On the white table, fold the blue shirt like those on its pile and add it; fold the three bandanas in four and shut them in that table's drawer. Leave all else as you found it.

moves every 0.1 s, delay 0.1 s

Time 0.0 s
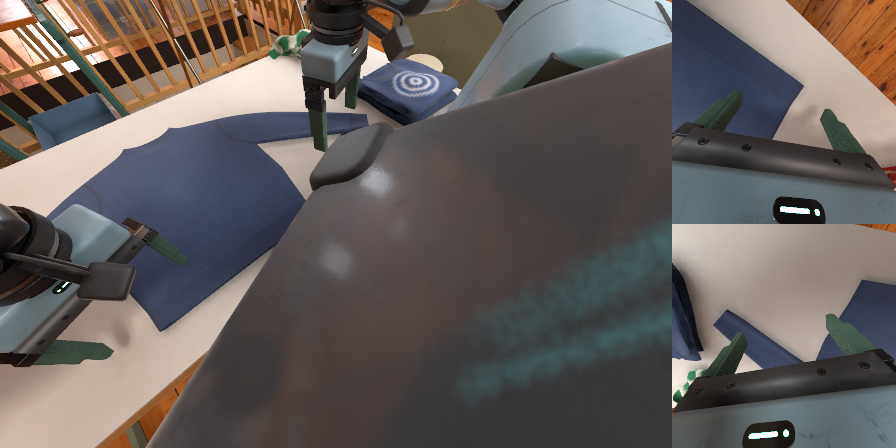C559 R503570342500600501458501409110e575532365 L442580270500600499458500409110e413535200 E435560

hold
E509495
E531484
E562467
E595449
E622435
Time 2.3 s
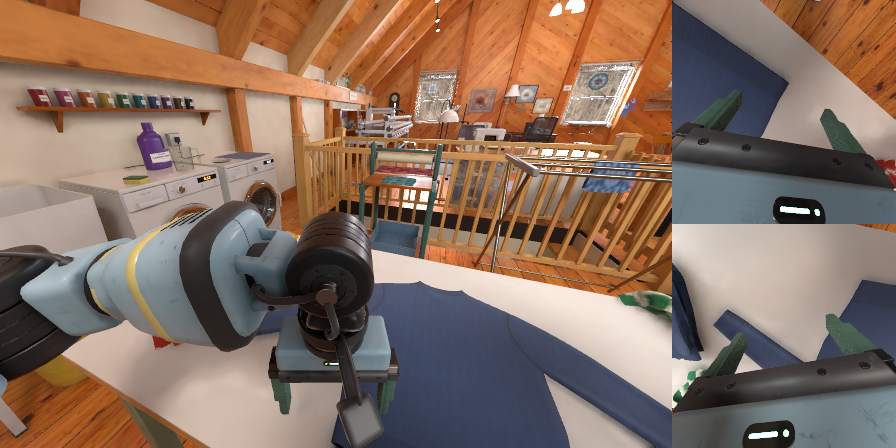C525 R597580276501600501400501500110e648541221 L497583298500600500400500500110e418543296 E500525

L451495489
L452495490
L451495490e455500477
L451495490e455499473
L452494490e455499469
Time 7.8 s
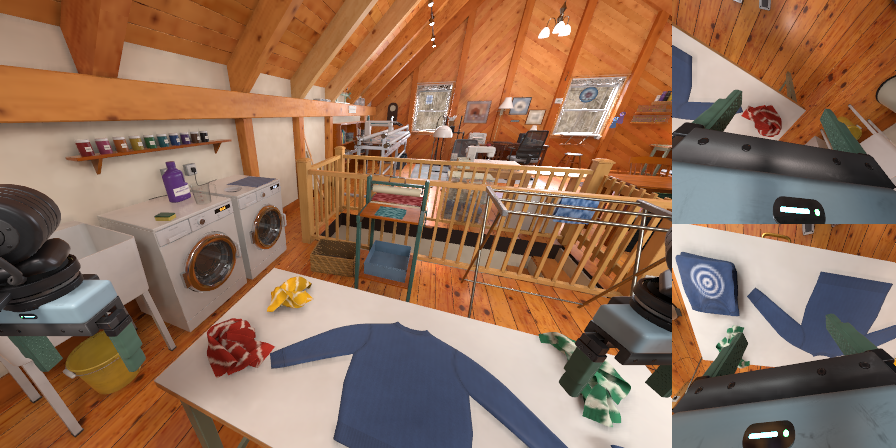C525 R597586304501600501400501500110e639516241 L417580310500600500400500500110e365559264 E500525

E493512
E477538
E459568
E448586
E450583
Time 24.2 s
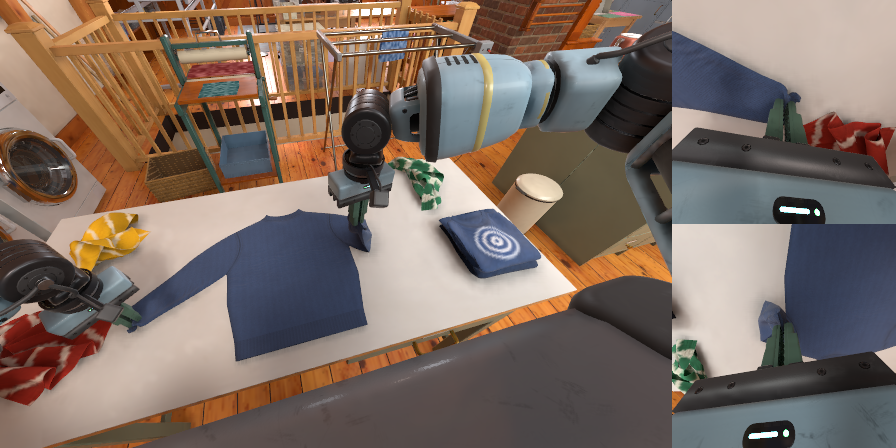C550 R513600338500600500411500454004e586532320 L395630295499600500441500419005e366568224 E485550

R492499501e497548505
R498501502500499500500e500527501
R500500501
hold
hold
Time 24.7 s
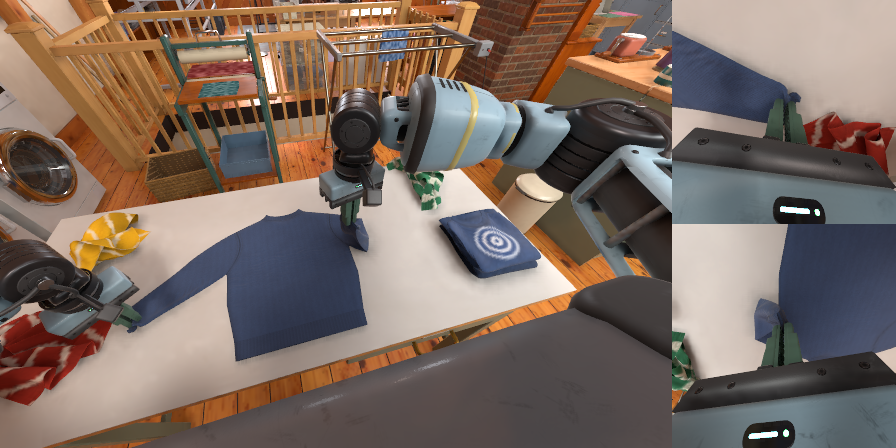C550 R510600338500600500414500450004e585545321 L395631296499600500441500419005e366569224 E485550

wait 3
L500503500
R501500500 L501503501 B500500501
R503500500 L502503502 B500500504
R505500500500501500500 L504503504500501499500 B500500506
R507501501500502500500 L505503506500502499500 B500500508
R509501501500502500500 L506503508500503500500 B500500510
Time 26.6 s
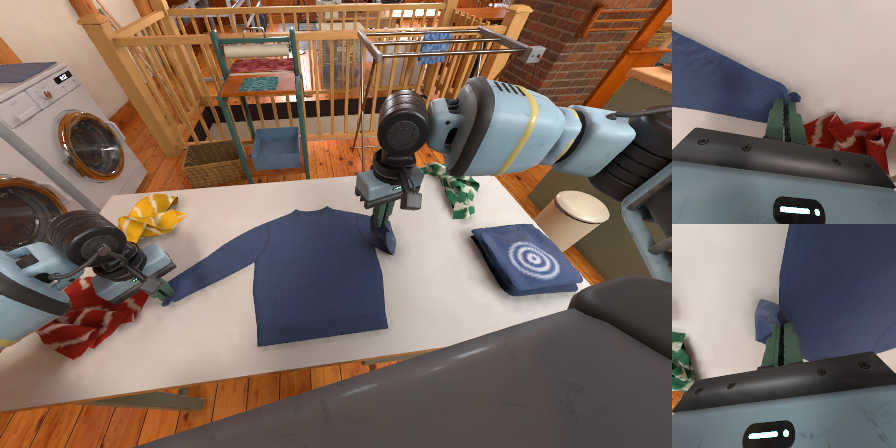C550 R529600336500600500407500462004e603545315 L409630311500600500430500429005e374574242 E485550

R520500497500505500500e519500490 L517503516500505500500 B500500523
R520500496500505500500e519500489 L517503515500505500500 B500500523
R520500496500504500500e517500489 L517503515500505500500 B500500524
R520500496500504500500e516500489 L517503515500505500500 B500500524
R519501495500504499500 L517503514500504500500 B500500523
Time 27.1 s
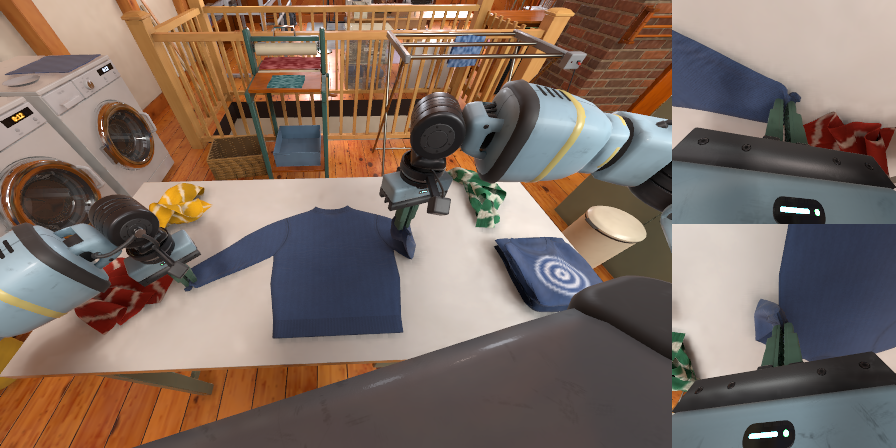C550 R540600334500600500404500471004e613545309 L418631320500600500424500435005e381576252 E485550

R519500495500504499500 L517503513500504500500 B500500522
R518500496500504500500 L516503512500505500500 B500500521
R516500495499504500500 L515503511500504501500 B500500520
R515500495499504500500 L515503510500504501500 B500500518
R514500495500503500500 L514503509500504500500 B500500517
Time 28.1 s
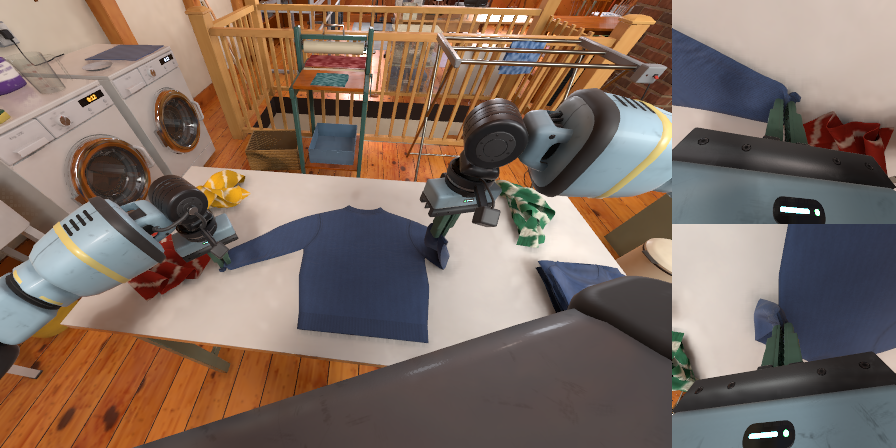C550 R557600329500600500401500484004e627544298 L434630331500600500416500445005e393577265 E485550

R505501498500501500500 L505503503500502500500 B500500507
R503501499 B500500504
R501500500 L501503500 B500500502
hold
hold
L500500500500500500500
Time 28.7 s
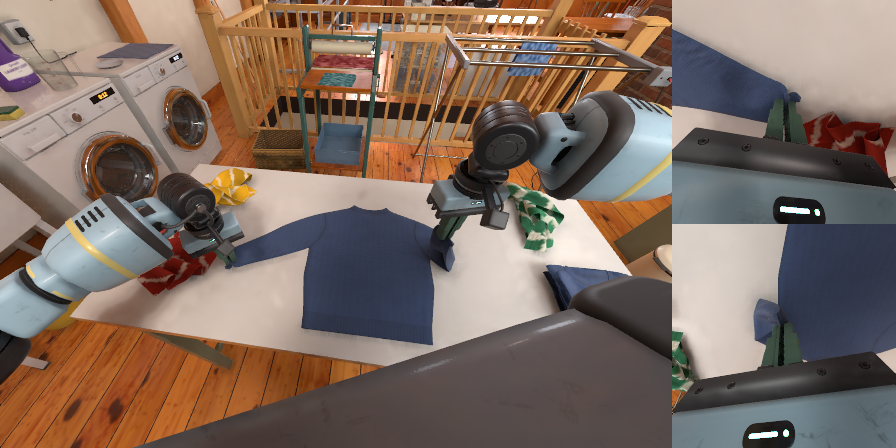C550 R559600328500600500401500485004e629544296 L436630332500600501415501447005e394577266 E485550

R498500501500499500500
R492501503501496501500e495496505
R484502506502493503500e492492508
R477504509503490505500e490489510
R472506511504487506500e486489513
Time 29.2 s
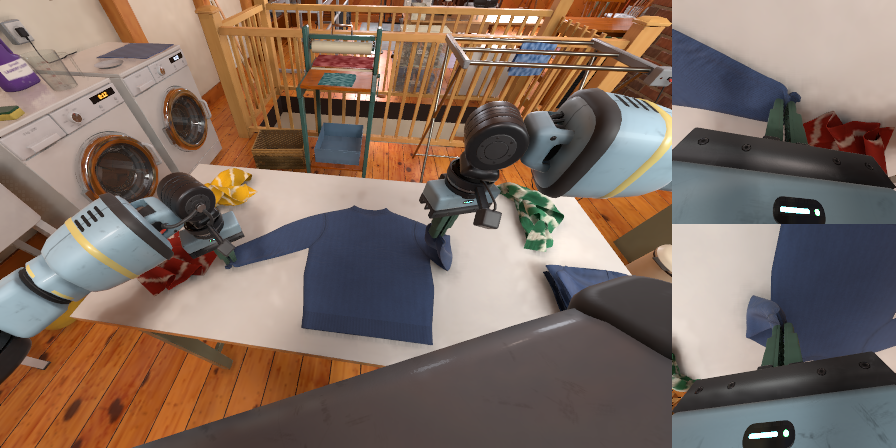C550 R552601331496600502403496475004e625541299 L436630332500600501415501447005e394577266 E485550

R472507511504486506500e485489513
R473507511504486505500e486489512
R474509511505486505500e484490512
R476512510505486504500e485491511
R477513509506486504500e486494510
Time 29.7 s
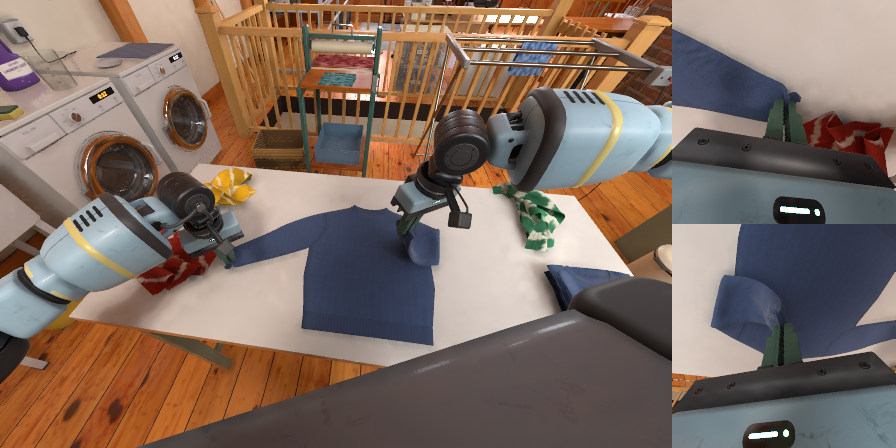C550 R538606337485599508414491450004e617535306 L436630332500600501415501447005e394576266 E485550

R477515509506486504500e486497510
R479518509505486504500e485501510
R479518509505486504500e484499510
R479521508506487504500e483500510
R480522508506487503500
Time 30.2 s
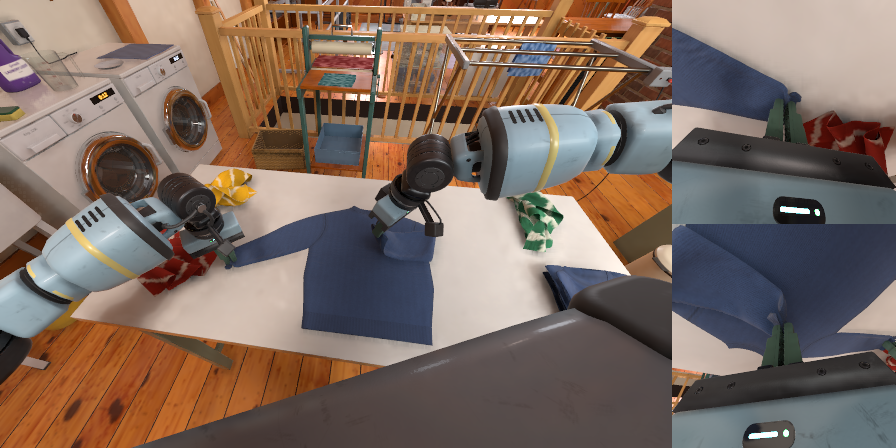C550 R526616341476596513431492428004e607535312 L436630332500600501415501447005e395577266 E485550

R480523508506487502500
R482524507505488502500
R486519506504491502500
R491513504503494501500
R495507502502497500500
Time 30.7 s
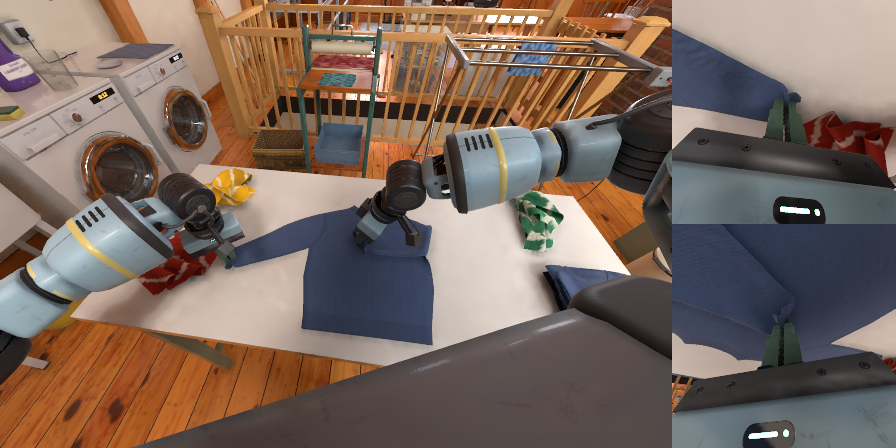C550 R517627345470594515446496416004e600540316 L436631332500600501415501447005e395577266 E485550

hold
R500500500
hold
R501500500500500500526
hold
R500500500
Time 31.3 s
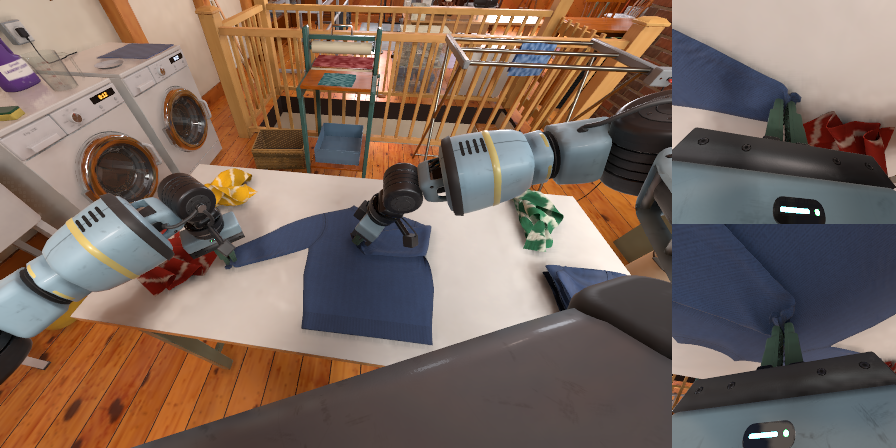C550 R517628345470594516447497415018e599541317 L436631332500600501415501447005e395577266 E485550

hold
hold
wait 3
R500491499500501500500
R501481498499503501500
R506471496497508502500
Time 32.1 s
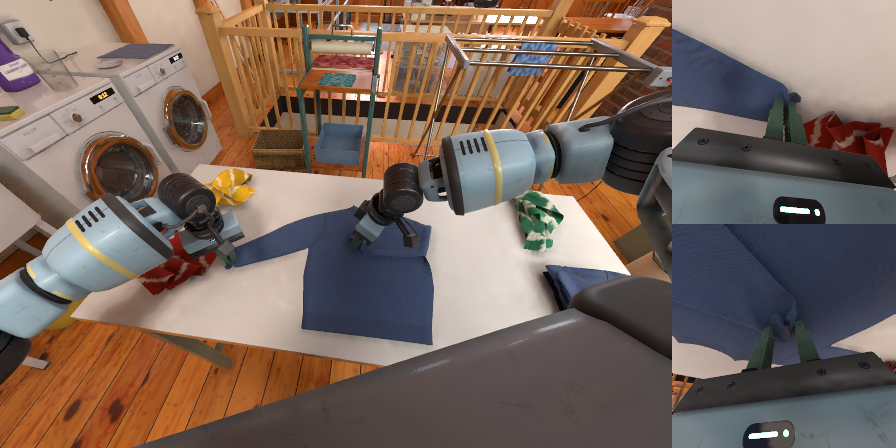C550 R517626345470594516446497416030e600540316 L436631332500600501415501447005e395577266 E485550

R512466493496512502500e520487489
R514466490496513501500e520488488
R515469488495513500500
R515471486494513499500
R516474485494513498500
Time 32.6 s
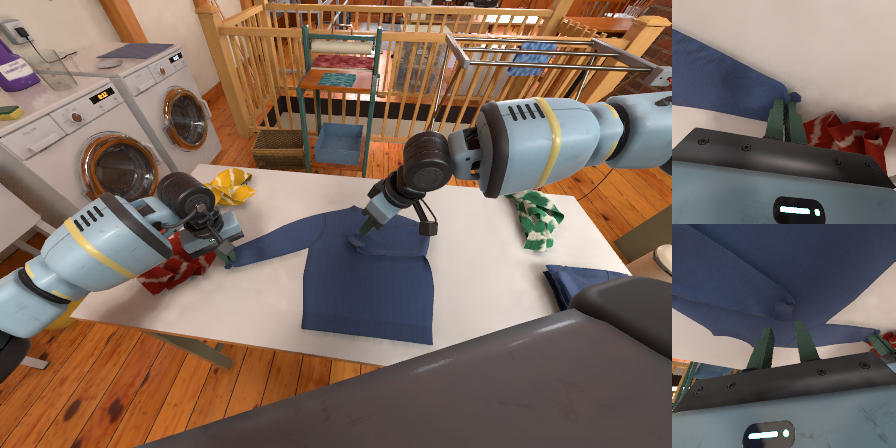C550 R524607340471595516429490431030e610531309 L436630332500600501415501447005e394577266 E485550

R516475483494513497500
R517477481494513497500
R518480479494513497500
R518483479495513498500e515497487
R514488482496510498500
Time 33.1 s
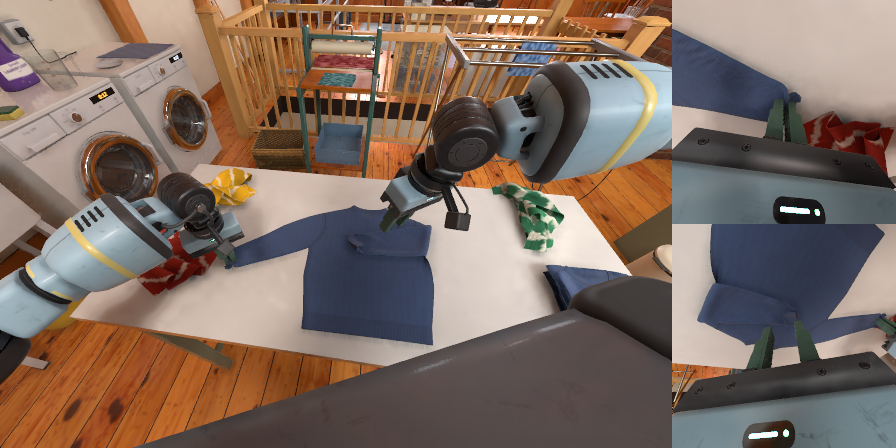C550 R533594329479597512413487452030e618525302 L436630332500600501415501447005e395576266 E485550

R511493486496507499500
R505497493498504499500
R501499498
R500500500
hold
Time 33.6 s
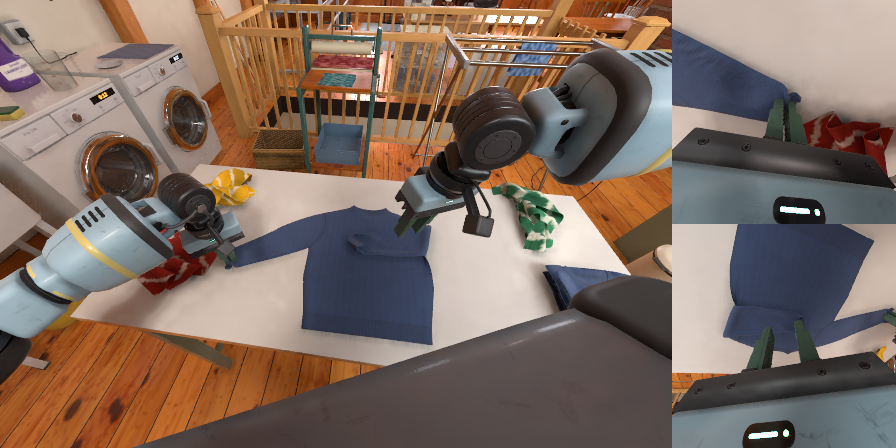C550 R537591325482598510409487461030e621525300 L436631332500600501415501447005e395577266 E485550

hold
L498501499 B500500499
L497501498500499500500 B500500497
L495501497 B500500495
L493501496500499500500 B500500493
L492501495500498500500 B500500490
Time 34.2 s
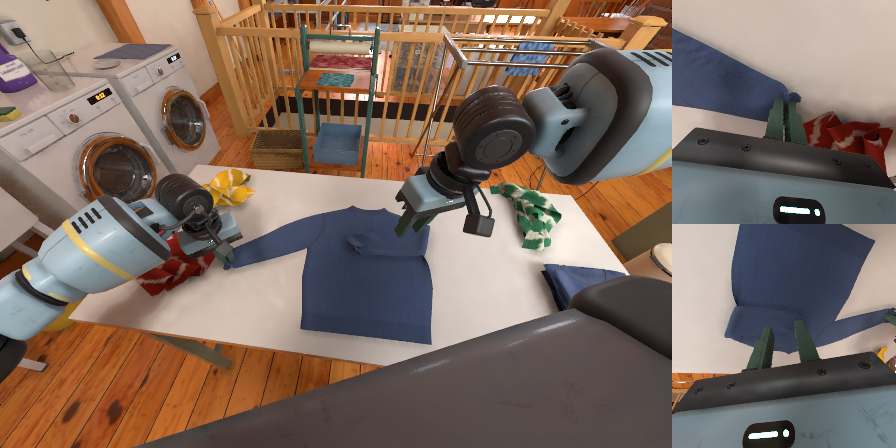C550 R537591325482598510409487461030e621525300 L435631331500600501416501446005e393577265 E485550

L490501494500497500500 B500500488
L488501493500497500500 B500500487
L487501492500497500500 B500500485
L486501490500497500500 B500500483
L485501489500496500500 B500500482
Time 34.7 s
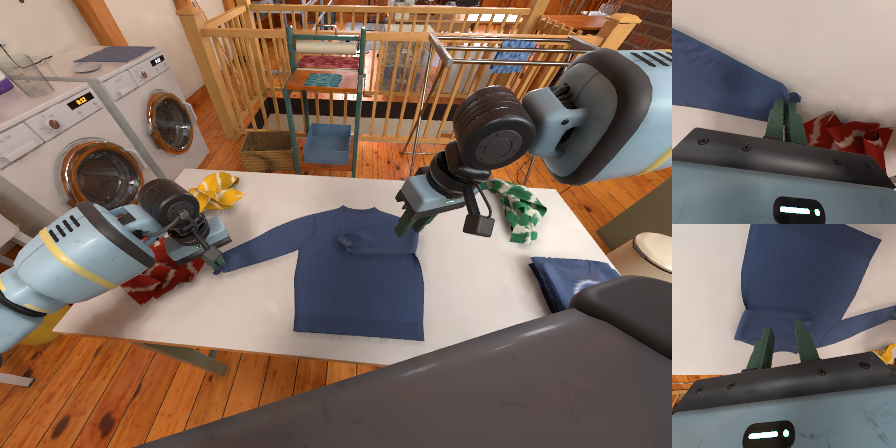C550 R537591325482598510409487461030e621525299 L429631327500600501418501442005e388576261 E485550

L484501488500496500500 B500500480
L483501487499496500500 B500500479
L482501487499496500500 B500500478
L482501486500495500500 B500500478
L482501485500495500500 B500500477
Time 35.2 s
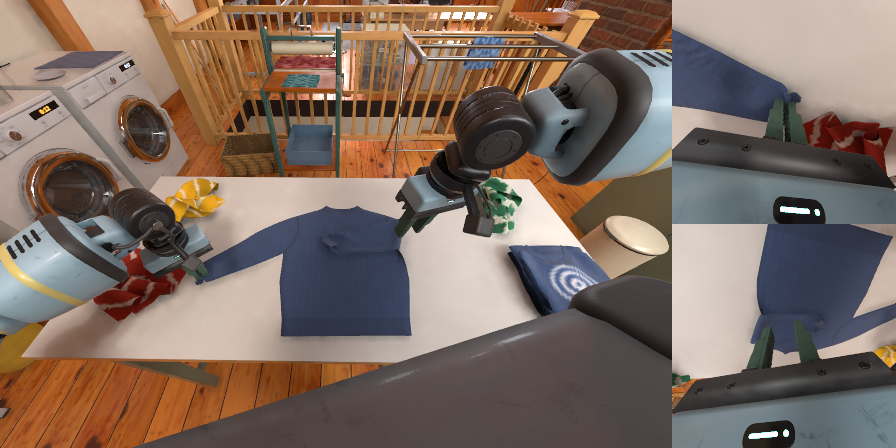C550 R537591325482598510409487461030e621525300 L420631321500600500423500437005e382576254 E485550

L482501485500495499500 B500500477
L482501484500495499500 B500500477
L483501484500496500500 B500500477
L483501484500496500500 B500500476
L483501484500495500500 B500500477
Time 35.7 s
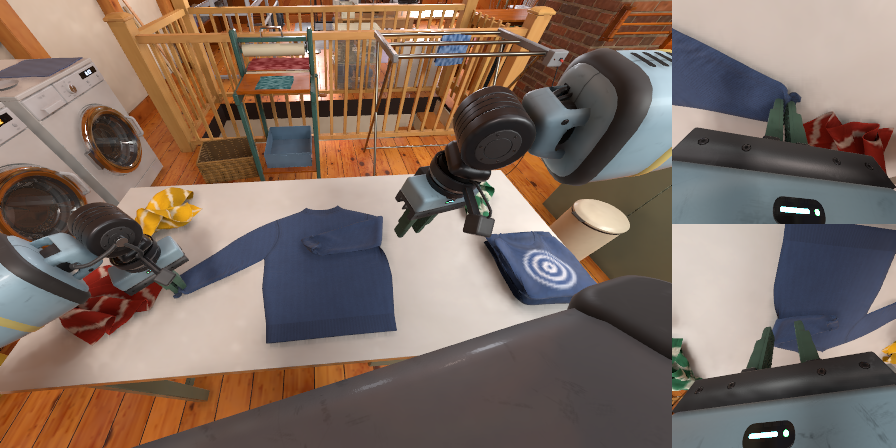C550 R537591325482598510409487461030e622525299 L410631312500600501429501429005e374574243 E485550

L484501484500495500500 B500500478
L485501484500496500500 B500500479
L487501485500496500500 B500500480
L488501486500496500500 B500500481
L489501487500497500500 B500500482
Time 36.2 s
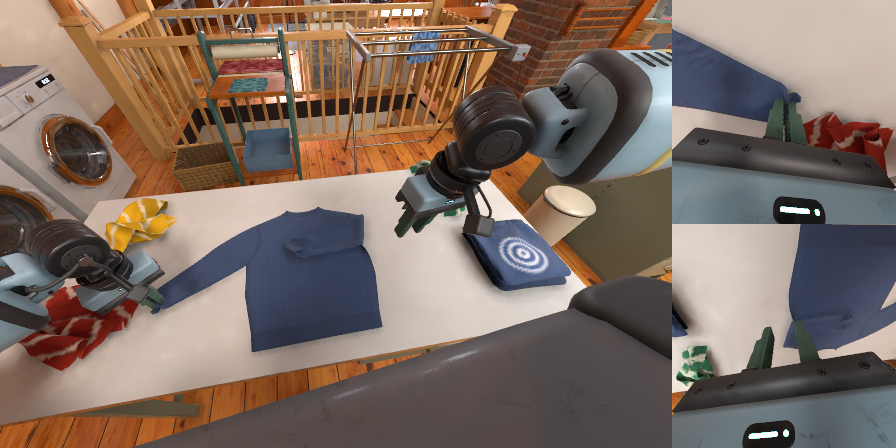C550 R537591325482598510409487461030e621525299 L402631304500600501435501424005e369571233 E485550

L490501488500497500500 B500500484
L491501489500497499500 B500500486
L492501490500497499500 B500500488
L493501492500498500500 B500500489
L495501493 B500500491
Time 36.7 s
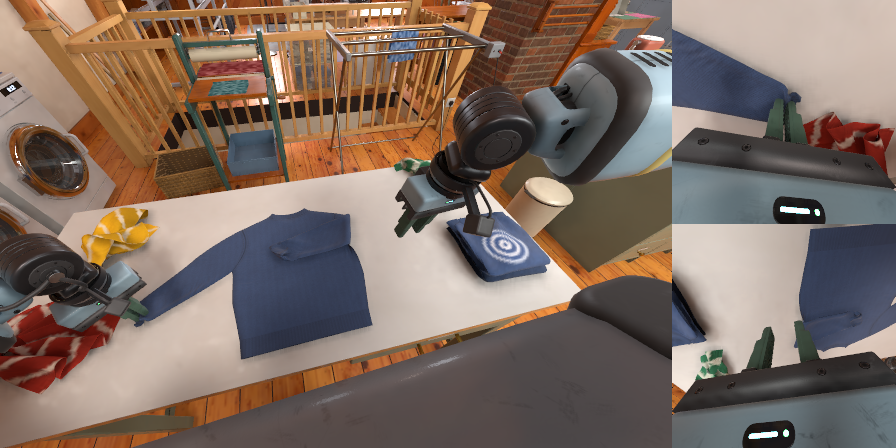C550 R537591325482598510409487461030e621525300 L397631298500600501440501420005e367569226 E485550

L496501495500499500500 B500500494
L498501497 B500500496
L499501499
hold
hold
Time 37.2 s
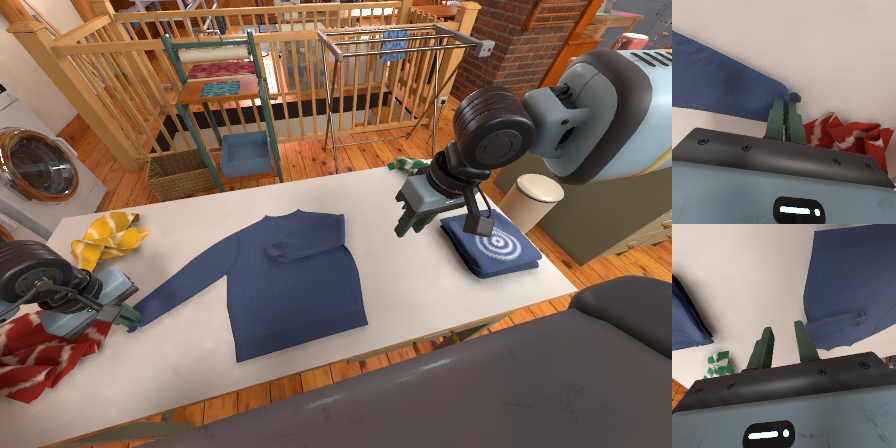C550 R537591325482598510409487461030e621525300 L395631296500600501441501420005e366569224 E485550

L500500500
hold
R502500501
R505499502500501499500
R508499503501503499500
R511499504501504498500e505495494
R515499505501504498500e506495492
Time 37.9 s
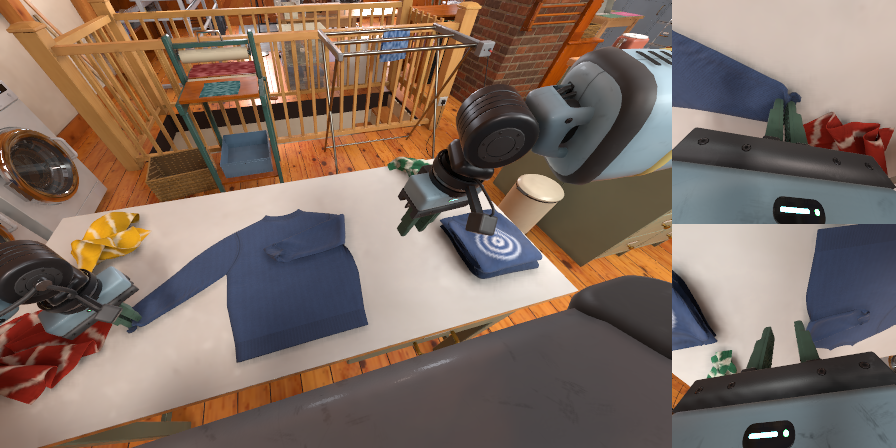C550 R540591326483598511408488464030e622524298 L395630295500600501441501420005e366569224 E485550

R517498505501505498500e507497491
R520498505501506497500e510496489
R522498505501506497500e510497488
R524497505501507497500e512498486
R526498505501508497500e513499485
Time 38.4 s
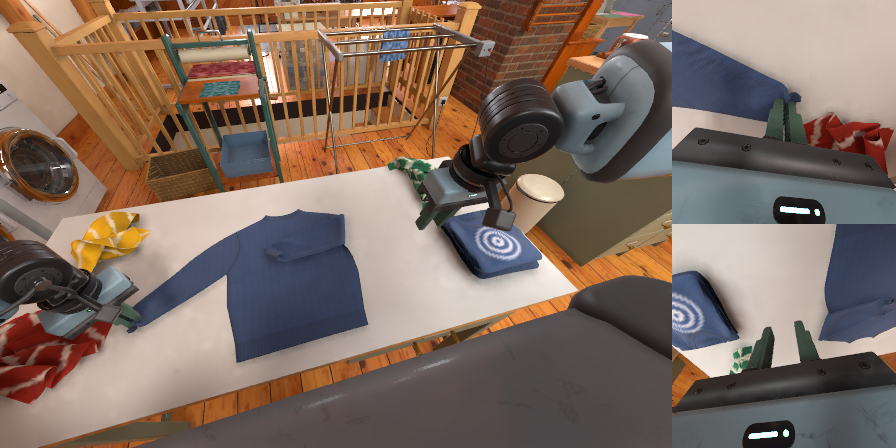C550 R550590328489598515404493473030e628523292 L395630295500600501441501420005e366569224 E485550

R527498504501508497500e513499484
R528498503500509498500e513501483
R529499501500510498500e515504481
R529500499500510499500e514507481
R527501498500509499500e514508481
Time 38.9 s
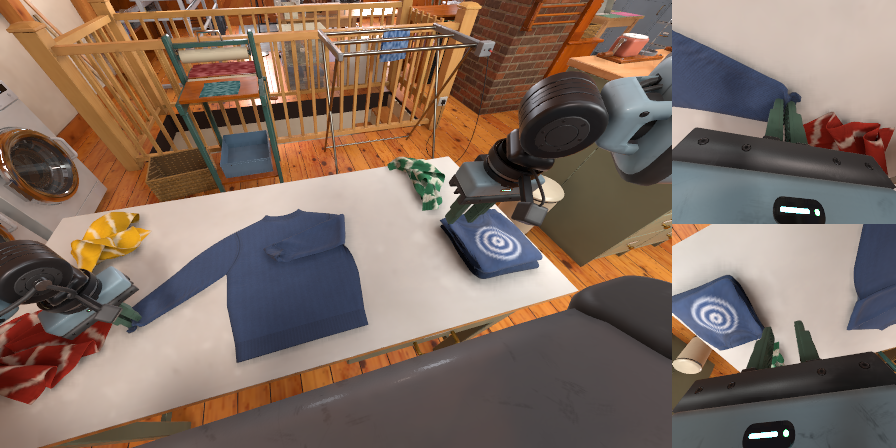C550 R566589330495599517401497490030e636525282 L395630295500600501441501420005e366568224 E485550

R525502497499509499500e513508482
R523504495498509500500e512512483
R521506494498509501500e512516483
R517508493497509502500e511518485
R514509492497508502500e509521487
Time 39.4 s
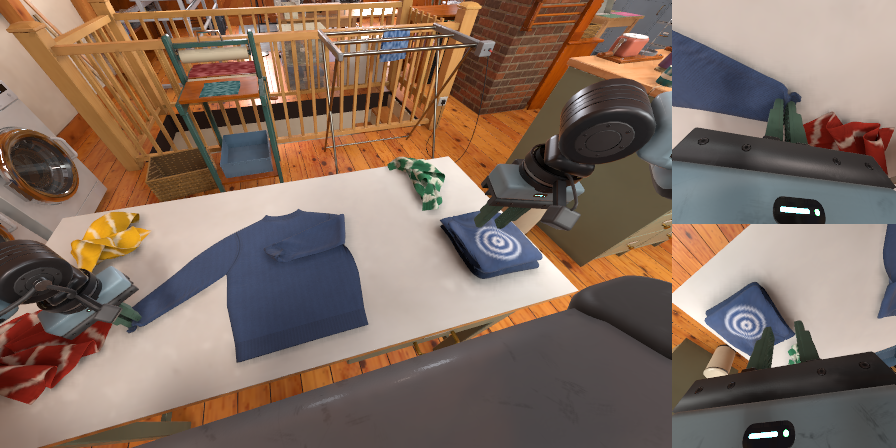C550 R578591328497599515400496506030e641531274 L395630296500600501441501420005e366568224 E485550

R509510492497506503500e507522488
R504511491496505504500e504523490
R500512491496504504500e503526496
R496512492496503504500e501527497
R492513492496501503500e499525501 Le500500500
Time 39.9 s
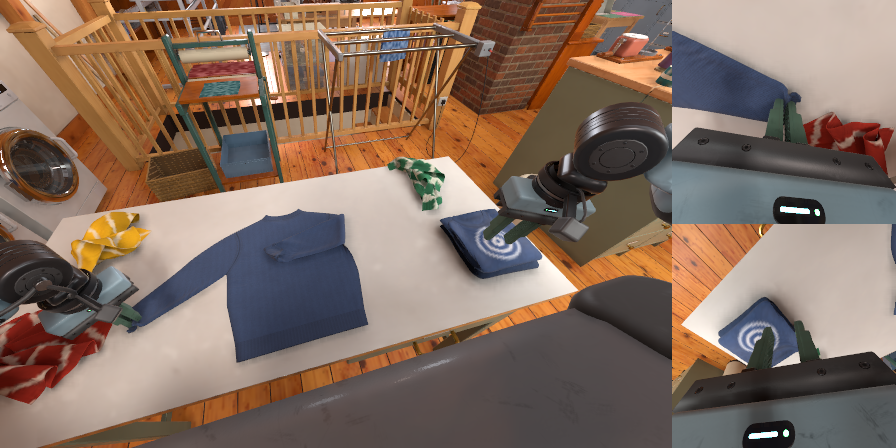C550 R581598322491599508402490518030e645547268 L395630296500600501441501420005e366569224 E485550

R488512493496500503500e497525505
R483510493496498504500e495527507
R481510493496497504500e493526509
R479508495497496503500e491522513
R477507495497495502500e488520517
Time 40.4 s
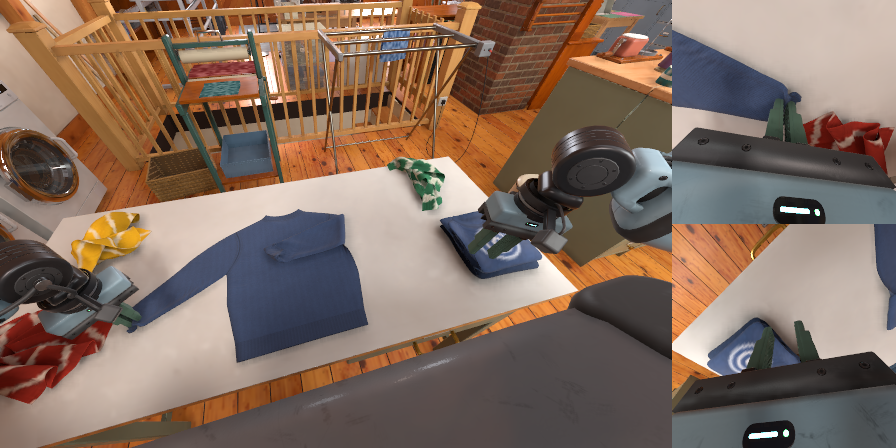C550 R573603319484599501403485517030e642560273 L395630295500600501441501420005e366569224 E485550

R476504496498494501500e487518518
R475503496498494501500e486515519
R475502496498493500500e485513521
R477501496499492499500e484510521
R478500497500492499500e484507520
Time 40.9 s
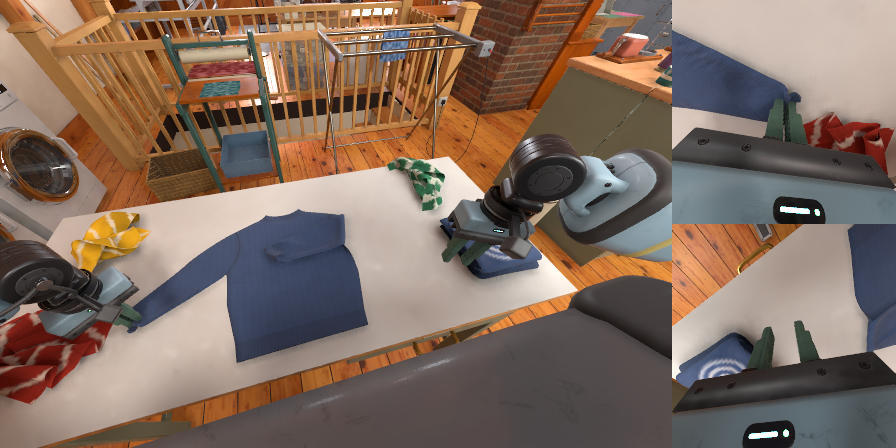C550 R560605316484599495401484505030e634568284 L395631296500600501441501420005e366568224 E485550

R479499497501492499500e484504520
R480498497501492498500e484502520
R482497497501493497500e484499520
R484496498502493497500e485497518
R486497498502493497500e485497517
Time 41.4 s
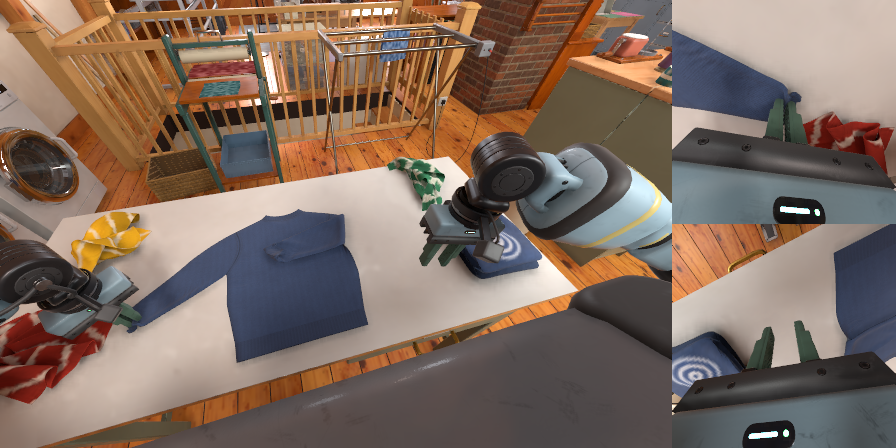C550 R549604315489599495401488491030e625569295 L395631295500600501441501420005e366568224 E485550

R488497498502494496500e486496516
R490497499502494496500e487495514
R491496499502495497500e489494512
R493497499502496497500e490495510
R494498500502496497500e491495509
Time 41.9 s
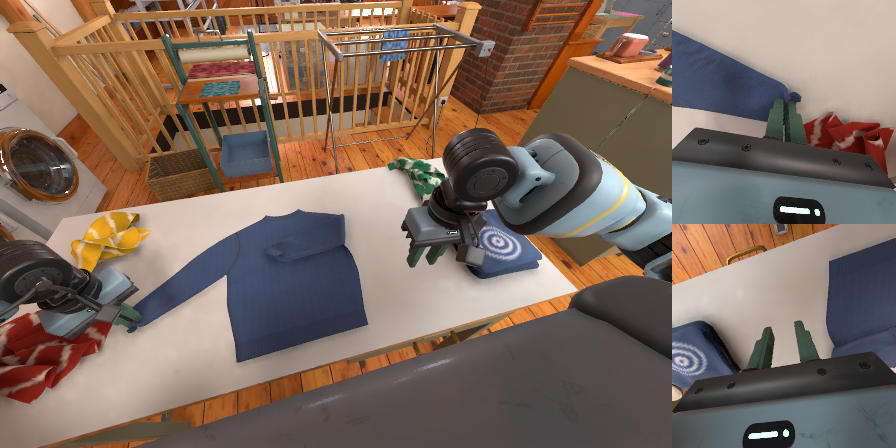C550 R543602314496600498402495479030e618566302 L395630295500600501441501420005e366568224 E485550

R495498500501497498500e493495507
R497498500501497498500e494497506
R498498500
R498499500500499499500
R499500500
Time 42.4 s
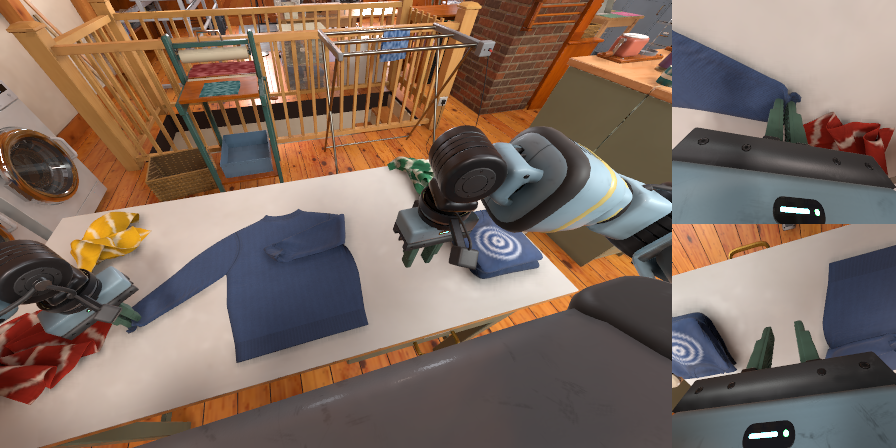C550 R541601314500600500403500474030e615565305 L395630295500600501441501420005e366568224 E485550

hold
hold
L501500500
L504495502500503500500
L508488505500506500500
L514480508501509500500
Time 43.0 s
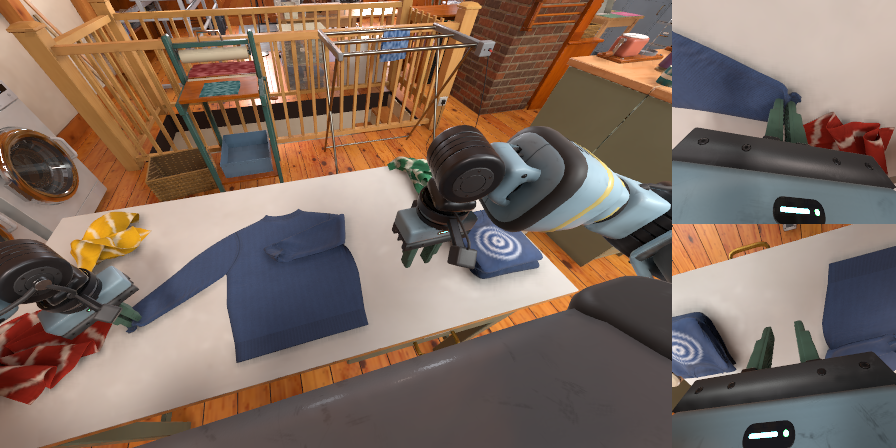C550 R541601314500600500403500474030e615565305 L397629296500600501438501421005e366568225 E485550

L519475511501511500500
L521474512501512500500
L522475512501513500500
L522476512501514500500
L523477513501515500500
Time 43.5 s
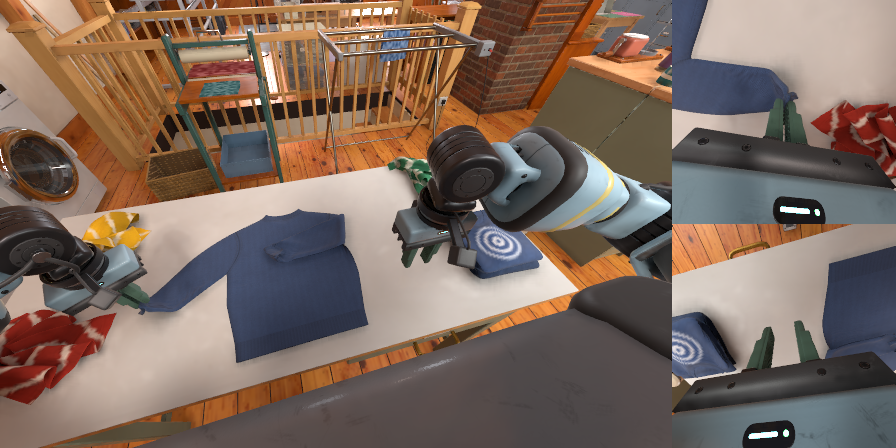C550 R541601314500600500403500474030e615565305 L407615302501600503422502437005e369567235 E485550

L525479514502515500500
L526481515502516500500
L526482515501516500500
L527483515501516500500
L527486515502517500500
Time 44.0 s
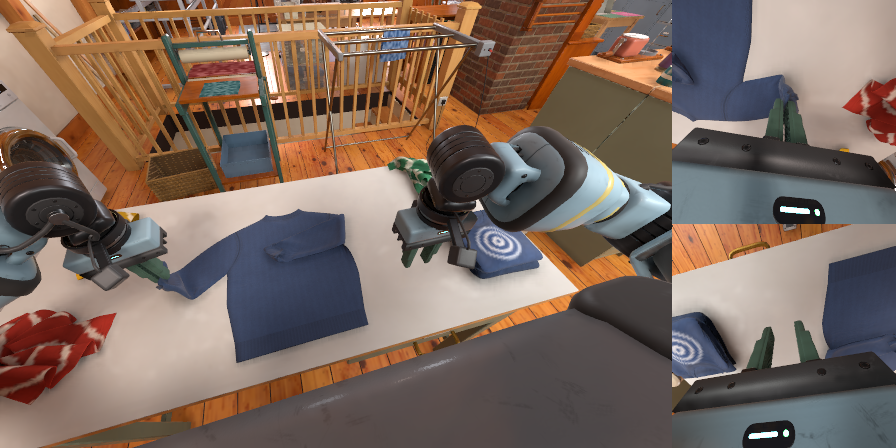C550 R541601314500600500403500474030e615565305 L421604310502600505407504463005e375566249 E485550

L527490515502517500500
L527493515501516500500
L527494515501516500500
L527498515502517500500
L527501515502517500500
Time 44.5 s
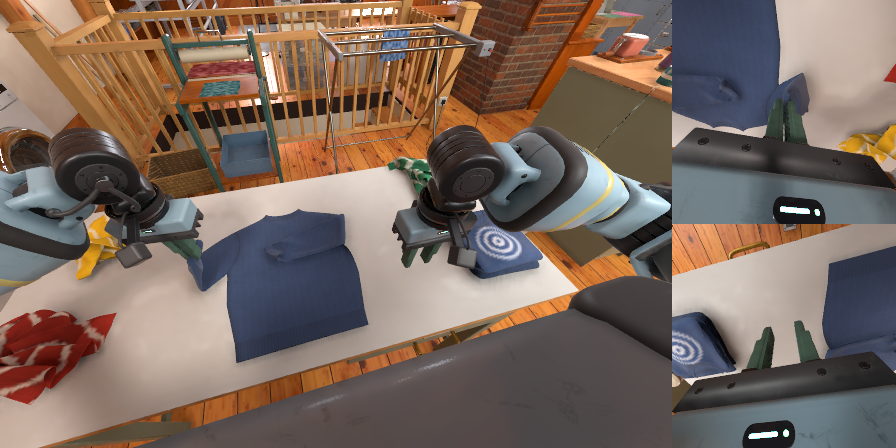C550 R541601314500600500403500474030e615565305 L436599318504600507400504494005e384565261 E485550

L527503515502516500500
L527505515502516500500
L527509515502517500500
L527511515502517500500
L527514515502516500500
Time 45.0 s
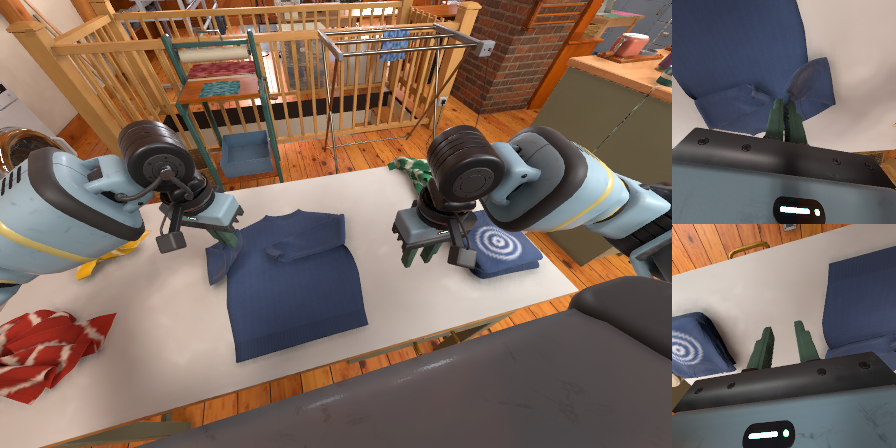C550 R541601314500600500403500474030e615565305 L451603326506599508404504526005e394566271 E485550

L527516515502516500500
L526519514501516500500
L525520514502515500500
L524521514502515500500
L523522513501514500500
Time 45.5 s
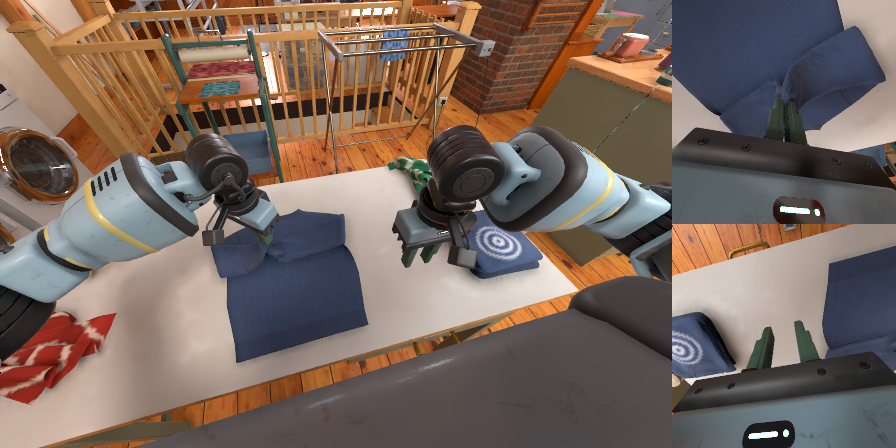C550 R541601314500600500403500474030e615565305 L466613334509599508416503554004e406569278 E485550

L521522511501513500500
L520522510502512499500e515496508
L518518507501510499500e509470512
L509512505501506500500e505451514
L503508503e504462509
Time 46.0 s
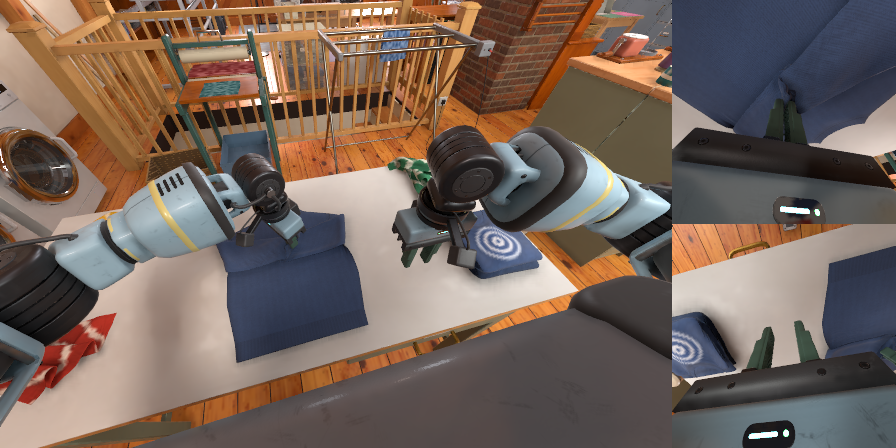C550 R541601314500600500403500474030e615565305 L477624340511599508430502571004e414559284 E485550

L501506501501501500500e503483504
Le501495501
L500501500
hold
hold
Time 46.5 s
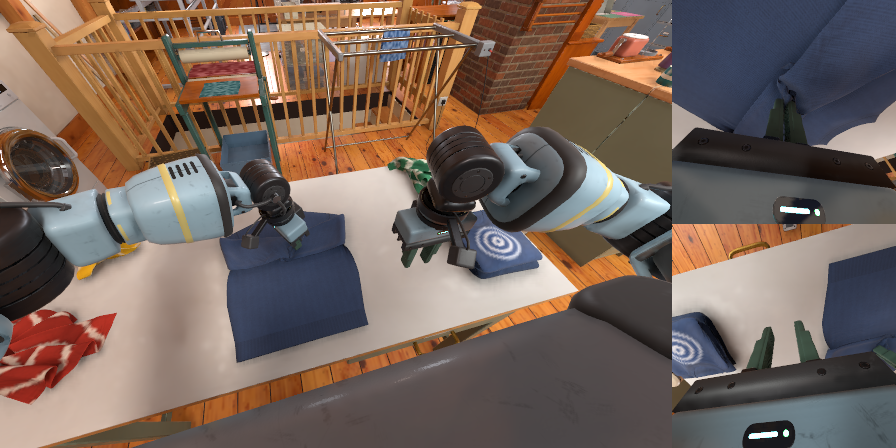C550 R540602314500600500403500474030e615565305 L477626341511599509431501572004e415555285 E485550

hold
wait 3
L500500500500500500526
hold
hold
hold
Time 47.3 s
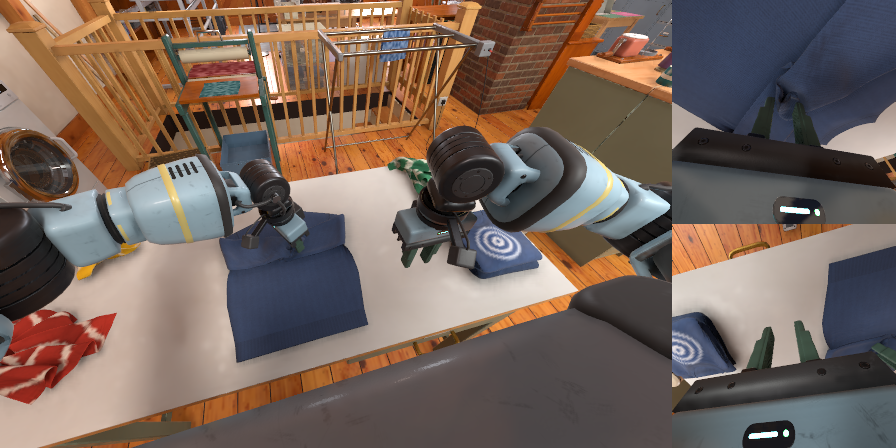C550 R541602314500600500403500474030e615565305 L477626341511599509431501572030e415555285 E485550

hold
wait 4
R500500505501500500505 L501497501499498500500
R501500510 L501493501498495499500
R501499516 L500488500498490499500
R500499521 L499486499498486499500
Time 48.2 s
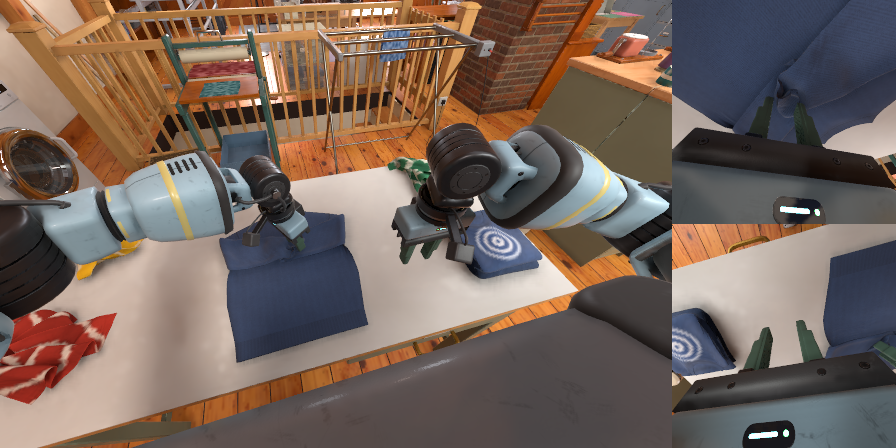C550 R541601318500600500403500474035e615565305 L477623341511599508425503566030e415554285 E485550

R497500523 L499486498498485498500
R495500524 L499488496497486498500
R494501526500502500500e491494508 L499489490497486500500
R492502529500503500500e490488510 L501490482497485502500
R490503531501504500500e487492510 L503491472497485503500
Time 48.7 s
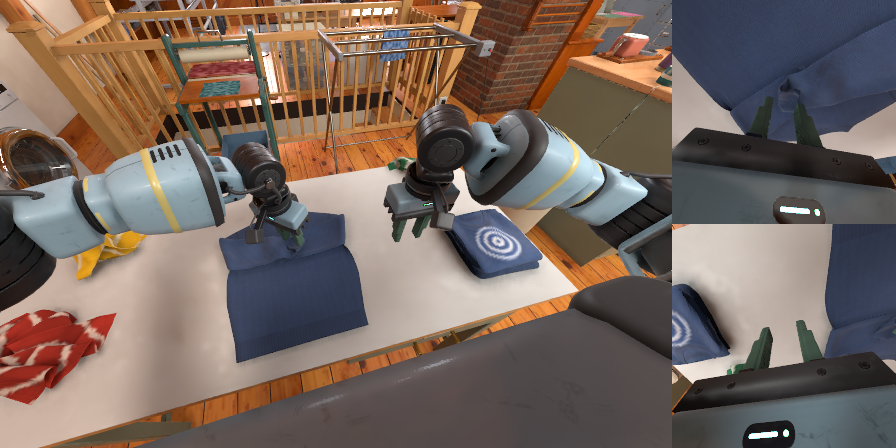C550 R539602330500600500403500476035e611564308 L477617337511599507411506545030e413551284 E485550

R487505532501504500500e482499510 L503493464496486503500
R486507532500504500500e479502511 L504493458496486502500
R486508532500504500500 L505494455496485502500
R486509531501504500500 L506495455496485502500
R485509529501504500500 L506495458497486502500
